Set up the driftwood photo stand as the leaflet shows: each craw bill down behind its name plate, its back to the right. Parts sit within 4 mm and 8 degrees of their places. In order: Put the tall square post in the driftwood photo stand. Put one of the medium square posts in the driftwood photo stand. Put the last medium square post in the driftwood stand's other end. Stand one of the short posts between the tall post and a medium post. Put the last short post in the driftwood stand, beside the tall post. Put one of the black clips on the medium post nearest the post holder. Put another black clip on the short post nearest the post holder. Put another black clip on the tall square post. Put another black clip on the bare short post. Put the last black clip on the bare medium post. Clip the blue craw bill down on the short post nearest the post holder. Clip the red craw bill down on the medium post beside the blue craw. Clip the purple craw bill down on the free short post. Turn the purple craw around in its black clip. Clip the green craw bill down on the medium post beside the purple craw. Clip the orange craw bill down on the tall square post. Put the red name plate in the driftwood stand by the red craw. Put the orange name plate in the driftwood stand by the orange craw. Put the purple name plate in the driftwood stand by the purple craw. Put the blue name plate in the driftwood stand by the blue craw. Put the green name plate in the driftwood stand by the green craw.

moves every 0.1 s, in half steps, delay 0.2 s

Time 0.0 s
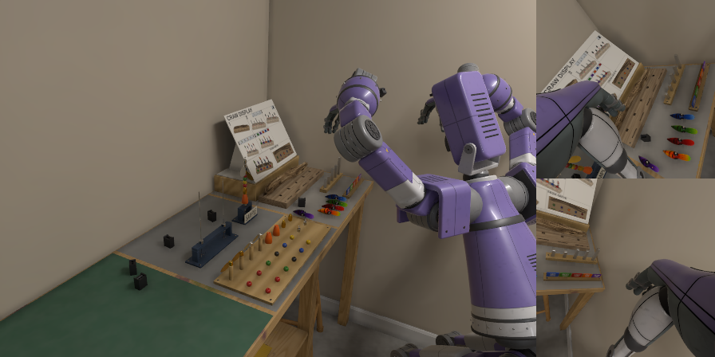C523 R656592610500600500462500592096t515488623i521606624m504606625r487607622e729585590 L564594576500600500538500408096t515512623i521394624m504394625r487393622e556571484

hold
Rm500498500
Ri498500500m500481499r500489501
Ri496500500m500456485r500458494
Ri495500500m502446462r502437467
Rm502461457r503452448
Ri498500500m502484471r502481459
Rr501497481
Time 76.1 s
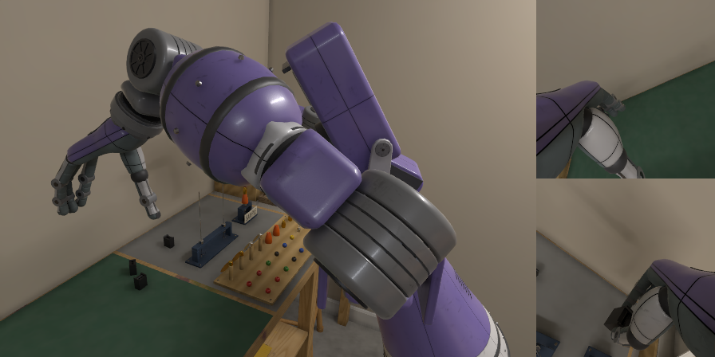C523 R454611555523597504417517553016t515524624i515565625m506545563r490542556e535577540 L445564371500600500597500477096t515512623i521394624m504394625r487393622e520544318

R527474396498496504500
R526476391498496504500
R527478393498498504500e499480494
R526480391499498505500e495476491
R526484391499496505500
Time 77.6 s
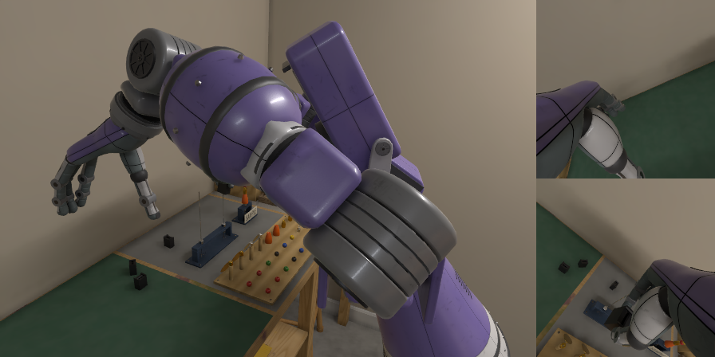C523 R470603486510599505412507548016t515524624i515565625m506545563r490542556e530565534 L445564371500600500597500477096t515512623i521394624m504394625r487393622e520544318

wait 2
B500499500
B499497500
B498494499
B498490498
B497487498
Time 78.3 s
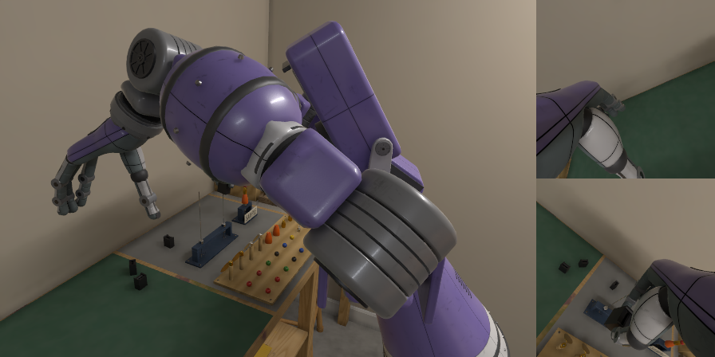C523 R471603487510599505412507547016t515524624i515565625m506545563r490542556e531565535 L445564371500600500597500477096t515512623i521394624m504394625r487393622e521544319

R501500502 B496484498
B495481497
B495478496
B494475496
B494472495
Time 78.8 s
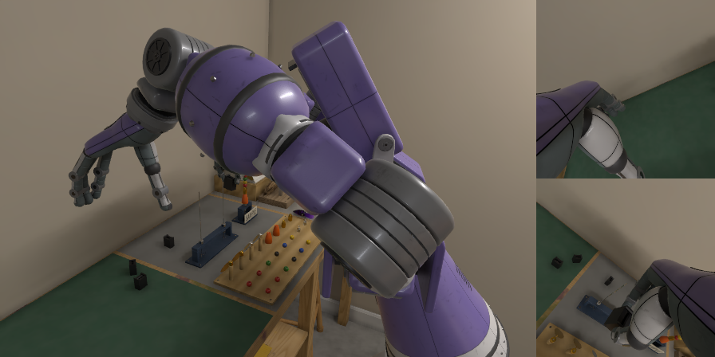C523 R475603495510599504413507548016t515524624i515565625m506545563r490542556e536565544 L449564380500600500597500476096t515512623i521394624m504394625r487393622e524544328

B493470495
B492467495
B492466495
B492464494
B491463494
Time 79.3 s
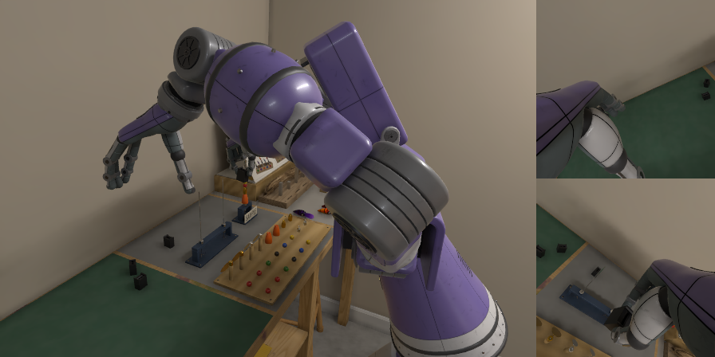C523 R484603511510599504414507550016t515524624i515565625m506545563r490542556e546565559 L455564396500600500597500475096t515512623i521394624m504394625r487393622e530544344

B491461494
B491460494
B490459493
B490459493
Rt499509499r500501500 B490460493
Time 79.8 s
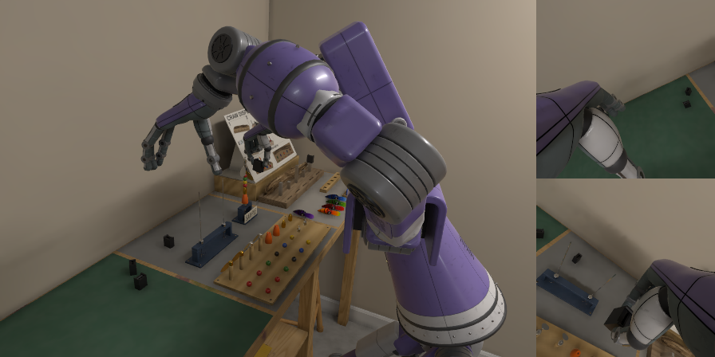C523 R495603531510599504415507552016t515524624i515565625m506545563r490542556e559565578 L464564417500600500596500472096t515512623i521394624m504394625r487393622e538544363

B490460494
B490459494
B491461494
Rt502509498 B491461493
B491463494
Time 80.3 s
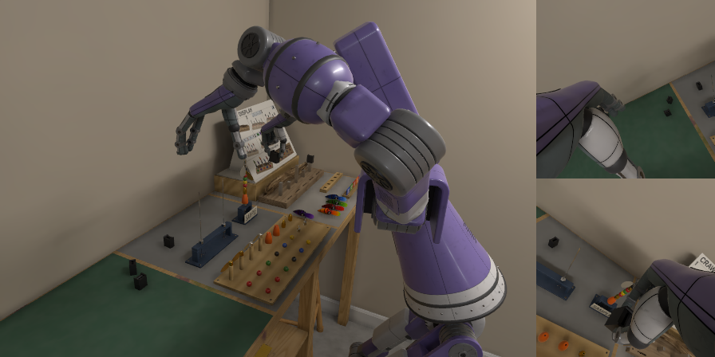C523 R508603553510599504416507554015t513524625i515565625m506545563r490543556e572565598 L474564439500600500595500470096t515512623i521394624m504394625r487393622e546544383

B492464494
B492465495
B492467495
B493470495
B494473495
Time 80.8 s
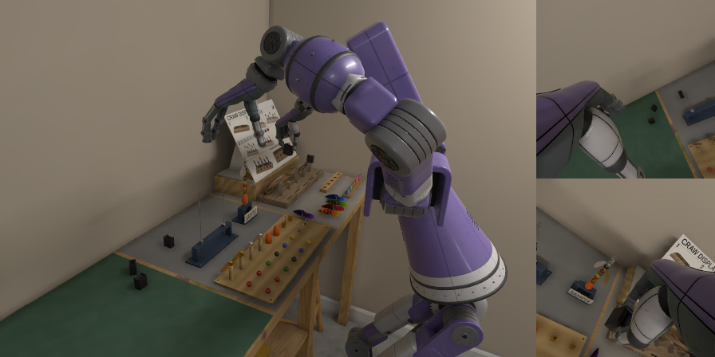C523 R519603571511599503417507555015t514524624i515565625m506545563r490543556e585565615 L483564459500600500595500468096t515512623i521394624m504394625r487393622e554544401

B494475496
B494478497
B495481497
B496483497
B497487498
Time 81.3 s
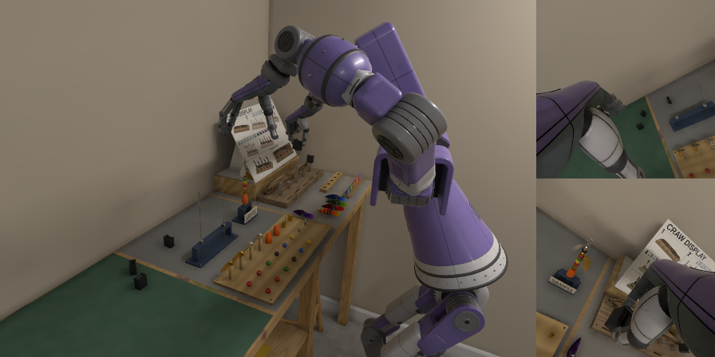C523 R528603584511599503418507557015t514524624i515565625m506545563r490543556e593565626 L490564472500600500594500467096t515512623i521394624m504394625r487393622e560544412

B498490498
B499494499
hold
hold
hold
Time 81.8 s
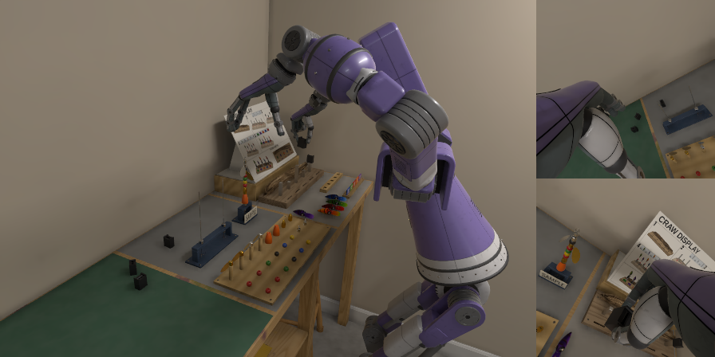C523 R531603590511599503418507557015t514524624i515565625m506545563r490543556e596565630 L493564478500600500594500466096t515512623i521394624m504394625r487393622e561544417

hold
hold
R502506515500498500500
R503514528
R506522545501496497500
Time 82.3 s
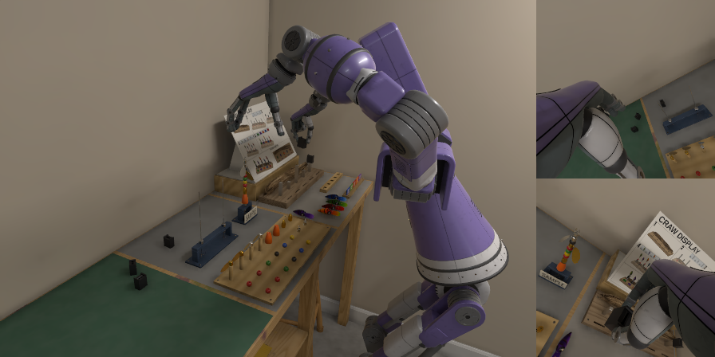C523 R531603590511599503418507557015t514524624i515565625m506545563r490543556e597565630 L493564477500600500594500466096t515512623i521394624m504394625r487393622e561544417

R510530559500494496500
R511538577500492496500
R513544588501492495500
R513548592501490495500
R514550594501490495500t502509498i501492498e563538516
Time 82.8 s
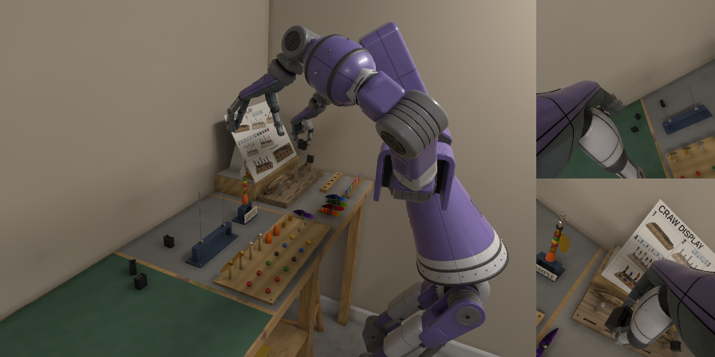C523 R533610602513599504416509553015t514524624i515565625m506545563r490543556e605572635 L493564477500600500594500466096t515512623i521394624m504394625r487393622e561544417

R512550595502490496500
R512548595501490497500
R514552594500490496500
R514554594501490495500
R514556594501490495500
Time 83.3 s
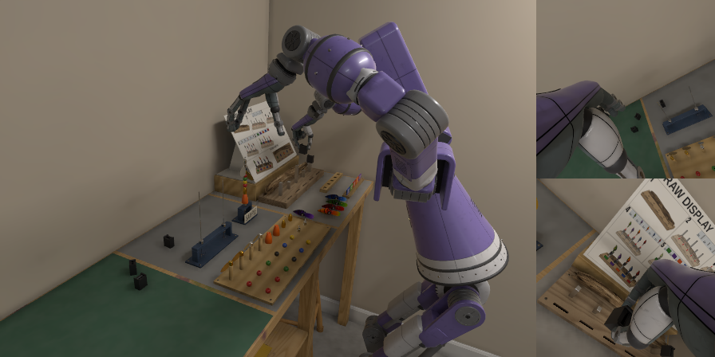C523 R537622627517598506412513546015t515525624i515565626m506545563r490543556e620583639 L493564477500600500594500466096t515512623i521394624m504394625r487393622e561544416

R512556591502492496500
R512558591502492496500
R511560589501490495500
R511560582500490496500
R510562576501490497500
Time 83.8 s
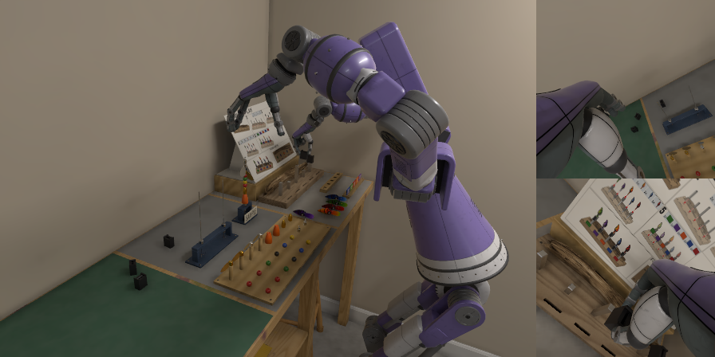C523 R540637652521597508409517538015t515525624i515565626m506545563r490543556e627589640 L493564477500600500594500466096t515512623i521394624m504394625r487393622e561544416

R509560562502492496500e489506502
R505550544502494496500e487500501
R503536524502496499500
R502526511
R500514504
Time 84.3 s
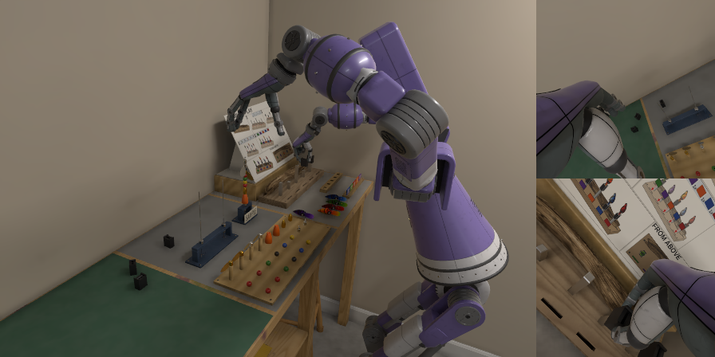C523 R543653670525596510407521531015t515525624i515565626m506545563r490543556e625591640 L493564477500600500594500466096t515512623i521394624m504394625r487393622e561544416

R500506500
hold
hold
R500500500
R497504499500504500500
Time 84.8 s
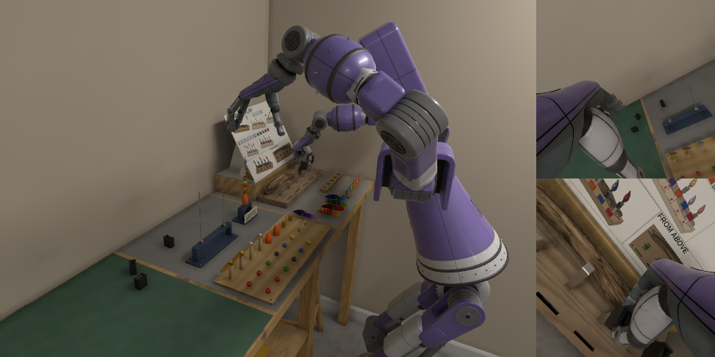C523 R543656671524596511407520531015t515525624i515565626m506545563r490543556e625592640 L493564477500600500594500466096t515512623i521394624m504394625r487393622e561544417

R495506499498508501500
R496510498498508501500
R499510498
R500510500
R500510500
R501512502
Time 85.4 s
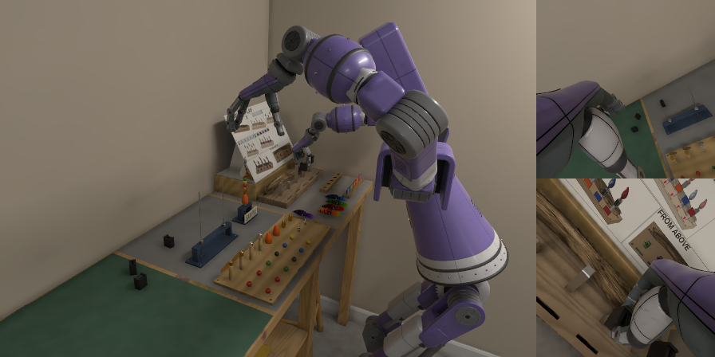C523 R542658670524597509408520535015t515525624i515565626m506545563r490543556e624592640 L493564477500600500594500466096t515512623i521394624m504394625r487393622e561544417

R501512502
hold
hold
hold
Rt500504499i500496499
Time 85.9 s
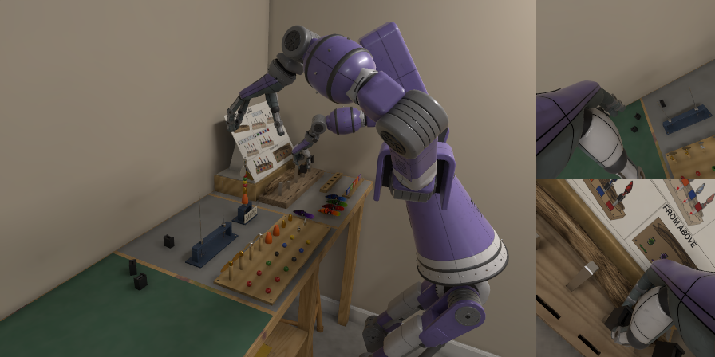C523 R542660670524597509408520534015t515525624i515565626m506545563r490543556e624593640 L493564477500600500594500466096t515512623i521394624m504394625r487393622e561544417

Rt500499500i500499500
Ri500501500
Rt500499500i500502500
Rt500498500i500502500
Rt500497500i500503500
Rt500495500i500507500m500499504r500498504
Rt500498500m500500506r500499505
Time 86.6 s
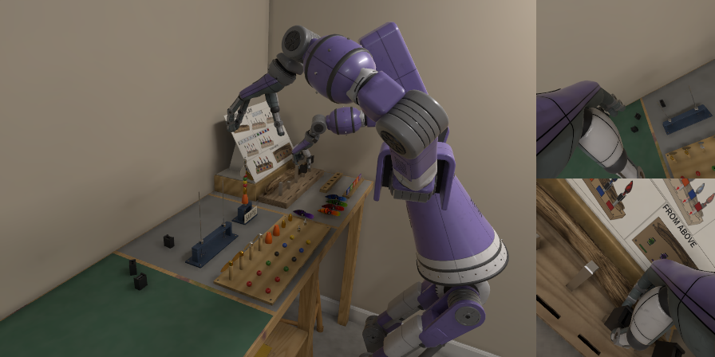C523 R542660670524597509408520535019t515522624i515568626m506545563r490543556e624593640 L493564477500600500594500466096t515512623i521394624m504394625r487393622e561544417

Rm500500506r500499505
Rt500501500i500501500m500500506r500499505
R500492500m500499505r500499504
R500474500m500500502r500499503
R502458492500508500500m500500502
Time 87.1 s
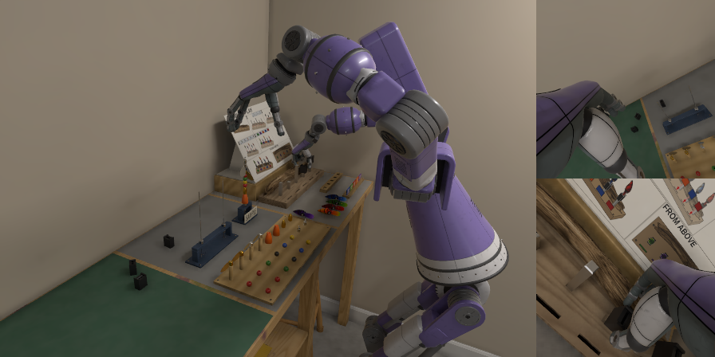C523 R542660670524597509408520535025t515519624i515574626m506544572r490541563e624593640 L493564477500600500594500466096t515512623i521394624m504394625r487393622e561544417

R504450479501522502500
R508452458504538502500r500500501
R512454437507550503500
R515456424508556505500
R515462416506558506500
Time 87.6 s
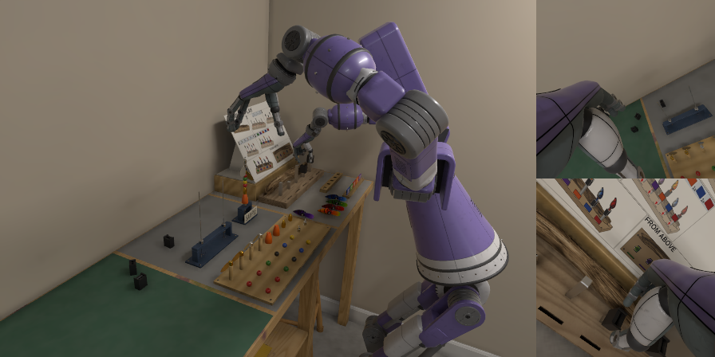C523 R543650666524597506414518548024t515520624i515574626m506543574r490540566e626591640 L493564477500600500594500466096t515512623i521394624m504394625r487393622e561544417

R517468415505558504500
R518470413505560504500e466482502
R518472413505560504500e456478501
R518472413507558503500e443474499
R519474410505558501500
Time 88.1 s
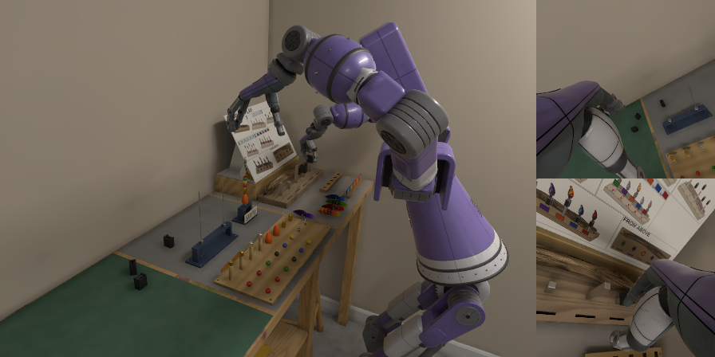C523 R548640643520598500453510588024t515520624i515574626m506543574r490540566e623588640 L493564477500600500594500466096t515512623i521394624m504394625r487393622e561544417

R518476408504558502500e428472492
R516480414504556502500e429460486 Le502498499
R515480419504552502500e431444478
R516484432503546501500e444440475
R513486443503538501500e453450476
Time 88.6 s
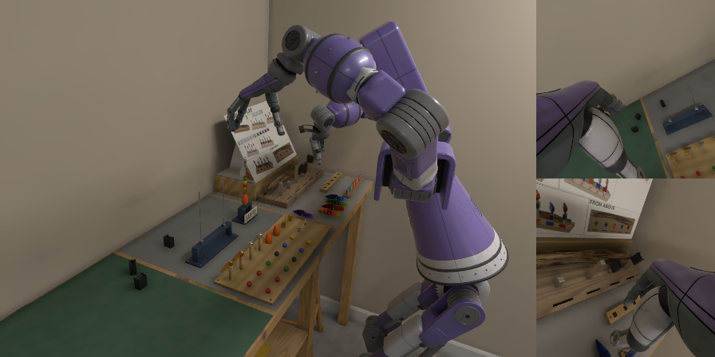C523 R552633620514599496502504600024t515520624i515574626m506543574r490540566e606579637 L493564477500600500594500466096t515512623i521394624m504394625r487393622e562544417

R508490463502526499500e469466483
R504496484
hold
hold
hold
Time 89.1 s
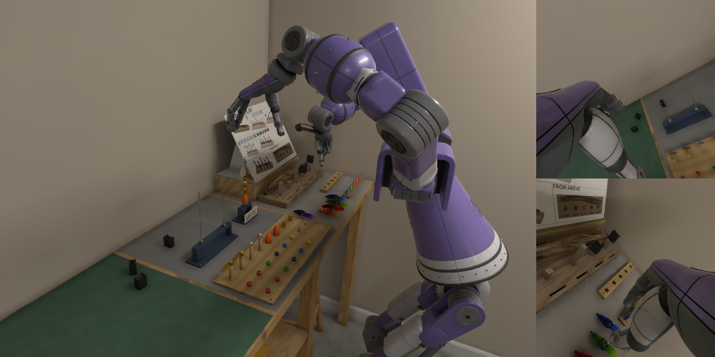C523 R554631610512599496525501597024t515520624i515574626m506543574r490540566e599571633 L493564477500600500594500466096t515512623i521394624m504394625r487393622e562544417

hold
R499502498
hold
R499502498
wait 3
B500501500
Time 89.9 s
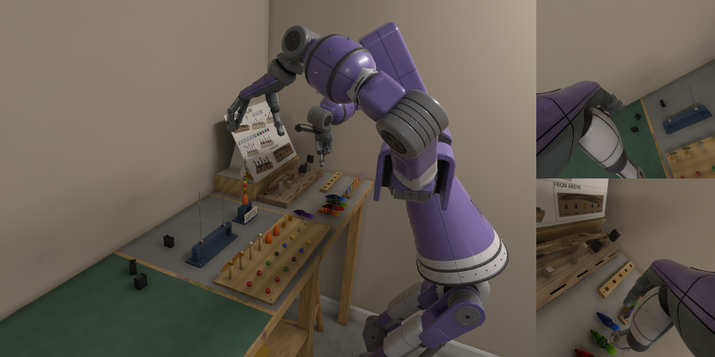C523 R554631610513599495525502597024t515520624i515574626m506543574r490540566e599571633 L493564477500600500594500466096t515512623i521394624m504394625r487393622e562544417

B501503502
B503505504
B505508506
B506511508
B507514510
B508517512
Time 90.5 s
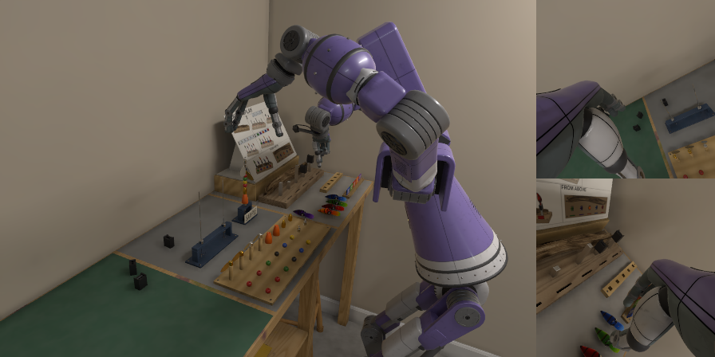C523 R550631606513599495523502597024t515520624i515574626m506543574r490540566e594571630 L491564473500600500595500468096t515512623i521394624m504394625r487393622e560544413

B509519514
B511522516
B512524518
B514526519
B515529521
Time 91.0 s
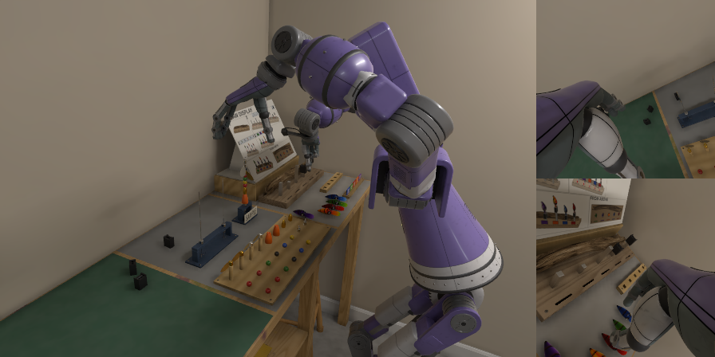C523 R537631594513599496518502598024t515520624i515574626m506543574r490540566e580571621 L485564458500600500596500473096t515512623i521394624m504394625r487393622e558544402

B515531522
B516533524
B517534525
B518536526
B518537527
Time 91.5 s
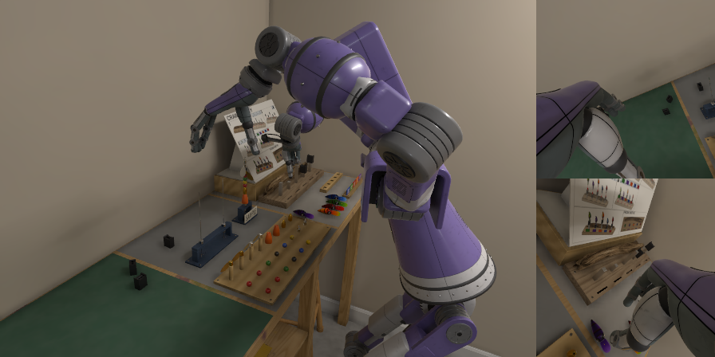C523 R517631574513599497510502599024t515520624i515574626m506543574r490540566e558571604 L477564434500600500598500481096t515512623i521394624m504394625r487393622e554544384

B519539529
B520540529
B520541529
B520541530
B520541530
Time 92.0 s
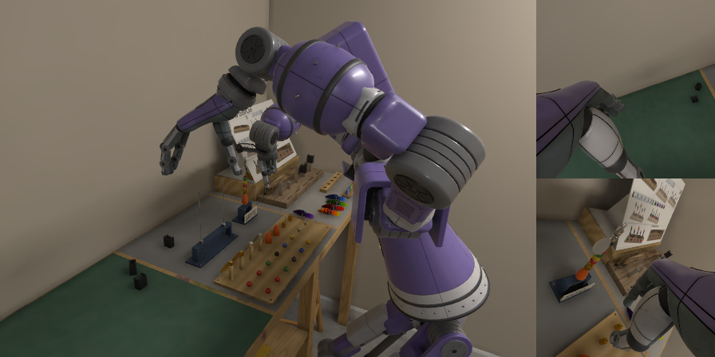C523 R498631550513599498501502600024t515520624i515574626m506543574r490540566e538571586 L470564407500600500599500490096t515512623i521394624m504394625r487393622e552544367

R503498501498500501500 B521542531
B521543531
R499500498 B521543531
B520542530
B520541530
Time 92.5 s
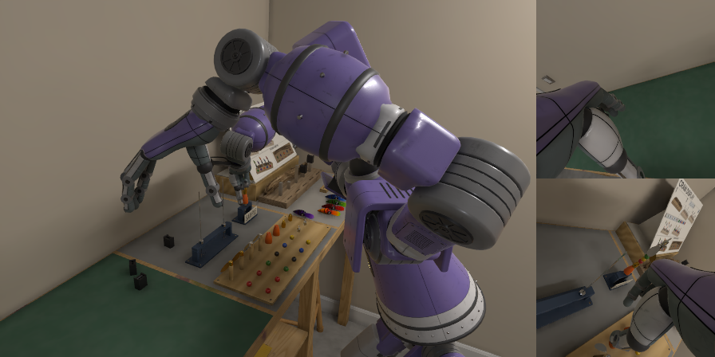C523 R477631519513599499490502599024t515520624i515574626m506543574r490540566e513571560 L465564373500600500600500501096t515512623i521394624m504394625r487393622e551544343

B520541530
B520540529
B519539528
B518538528
B517536526
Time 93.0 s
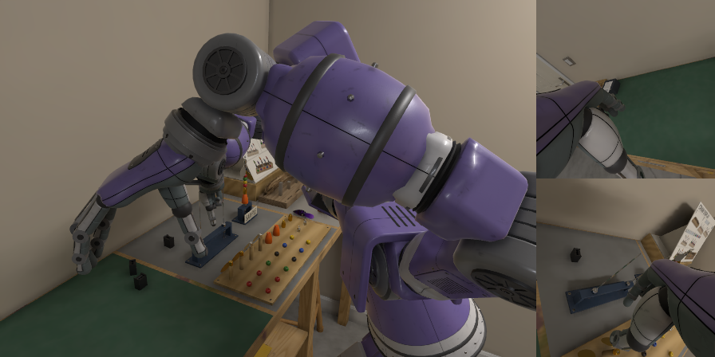C523 R459631483513599501478502598024t515520624i515574626m506543574r490540566e488571525 L464564337500600500599500513096t515512623i521394624m504394625r487393622e553544315

B517534525
B517532524
B516531523
B514528521
B513527519
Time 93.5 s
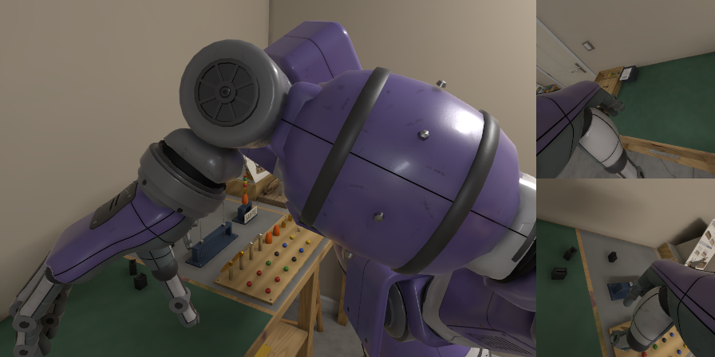C523 R448631454513599502469502595024t515520624i515574626m506543574r490540566e473571499 L467564310500600500598500522096t515512623i521394624m504394625r487393622e558544296

B512524518
B511522516
B510519514
B508516512
B507514510
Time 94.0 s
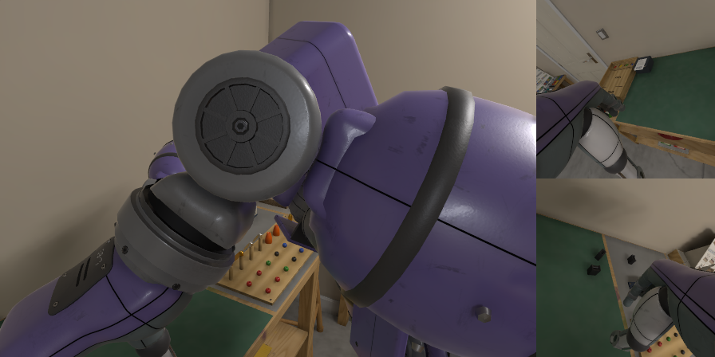C523 R443631436513599503464502593024t515520624i515574626m506543574r490540566e466571483 L470564292500600500596500527096t515512623i521394624m504394625r487393622e561544284

B506512508
B505509506
B503506504
hold
hold
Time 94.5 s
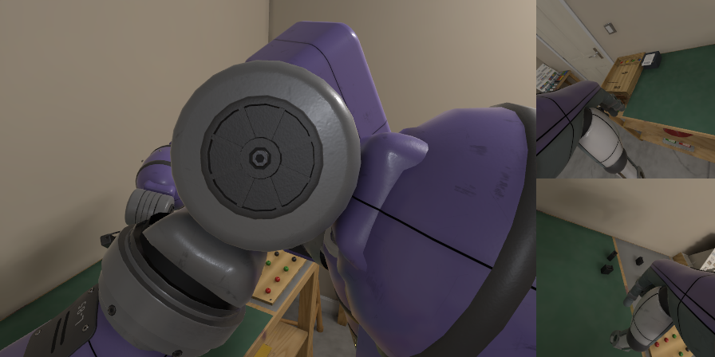C523 R440631425513599503461502592024t515520624i515574626m506543574r490540566e462571472 L472564283500600500595500530096t515512623i521394624m504394625r487393622e563544277

hold
hold
hold
hold
hold
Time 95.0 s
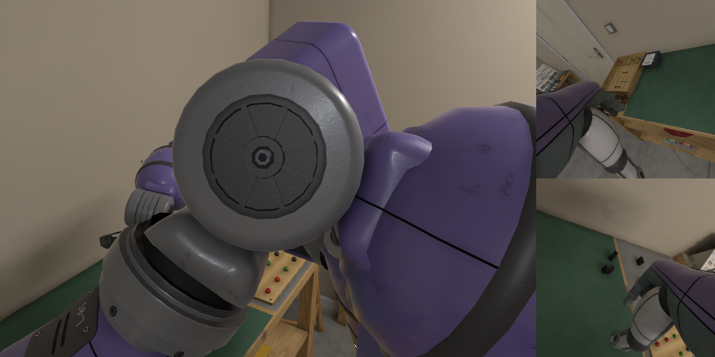C523 R440631425513599503461502592024t515520624i515574626m506543574r490540566e461571471 L472564283500600500595500530096t515512623i521394624m504394625r487393622e563544277

R497504518500504500500e510498513
R494508536501510502500e519496524
R491510554501514502500e526506536
R487512568499518503500e533520548
R484518586500522504500e541534557
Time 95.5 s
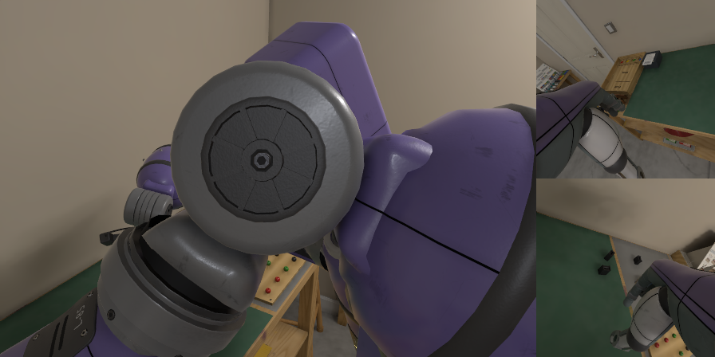C523 R439632430512599503465502594024t515520624i515574626m506543574r490540566e463571474 L472564283500600500595500530096t515512623i521394624m504394625r487393622e563544276

R483522596502526503500e545536557
R482524604502528503500e550532552
R481524602502528503500e550530549
R480522603503528505500e546534542
R480522600503528505500
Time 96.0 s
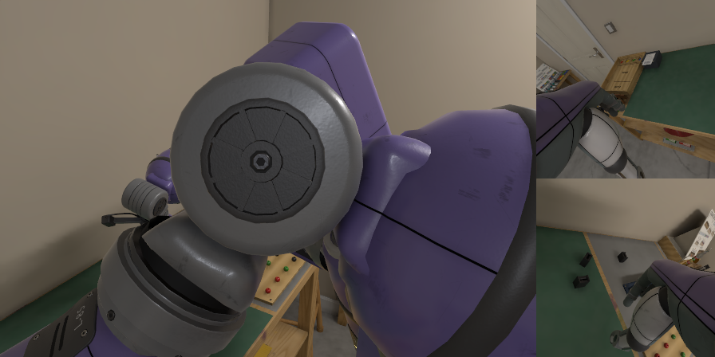C523 R434638456510599500489501599024t515520624i515574626m506543574r490540566e477580490 L472564283500600500595500530096t515512623i521394624m504394625r487393622e563544276

R481526602502528503500
R481526602502526503500
R480526603503528505500
R481526602503528505500
R480528603503528505500
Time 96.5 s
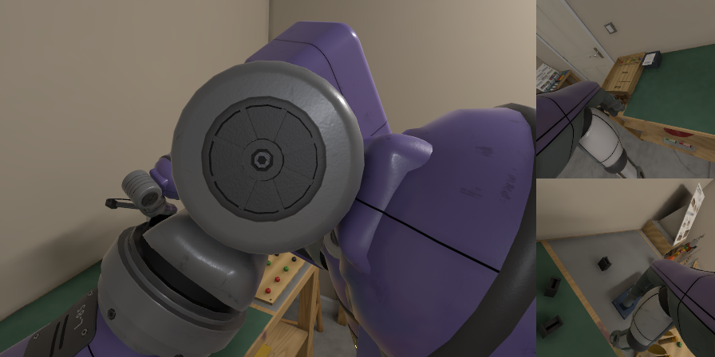C523 R430644480507600499511500599024t515520624i515574626m506543574r490540566e485588496 L472564283500600500595500530096t515512623i521394624m504394625r487393622e563544276

R480528600503526505500
R480532600501526506500
R481532597501526506500
R480536596503528505500
R479538587503526505500e469504483 Le500500500
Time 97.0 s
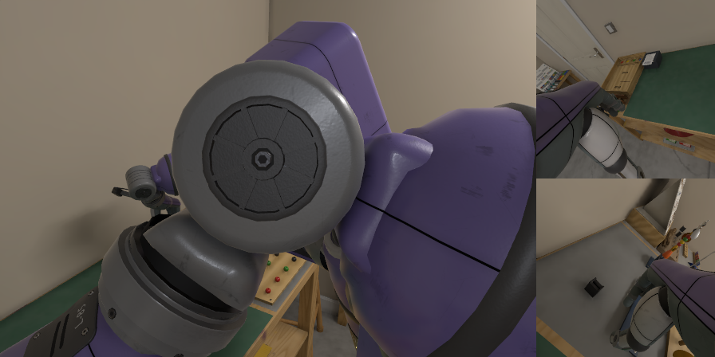C523 R425651506504600499535500594024t515520624i515574626m506543574r490540566e487591498 L472564283500600500595500530096t515512623i521394624m504394625r487393622e563544276

R484536570503522505500
R487534552502516503500
R490528529502510503500
R493524516501508502500
R497514507
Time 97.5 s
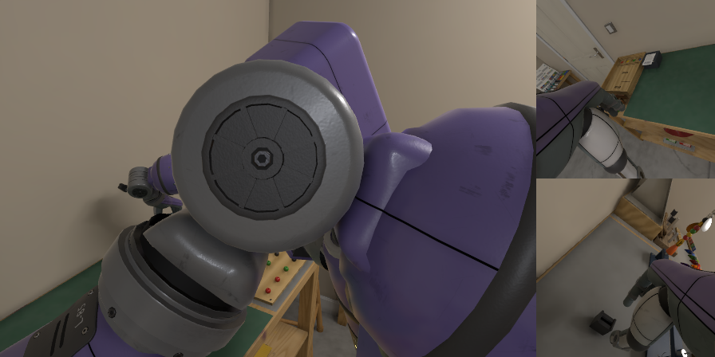C523 R421661526501600500553500585024t515520624i515574626m506543574r490540566e479592493 L472564283500600500595500530096t515512623i521394624m504394625r487393622e563544276

hold
hold
hold
hold
hold
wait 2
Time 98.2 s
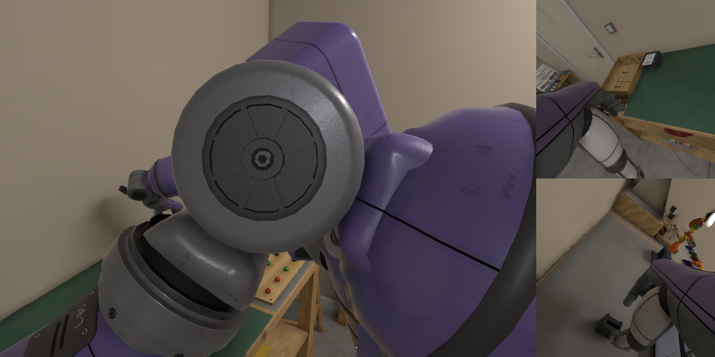C523 R421663527500600500555500584024t515520624i515574626m506543574r490540566e478593492 L472564283500600500595500530096t515512623i521394624m504394625r487393622e563544276

R498512501500502500500t500505500i500494500
R497526499
R498534497500502500500t500504500i500493500
R499534498t500504500i500493500
R500528500t500504500i500493500
R500522500t500504500i501493500
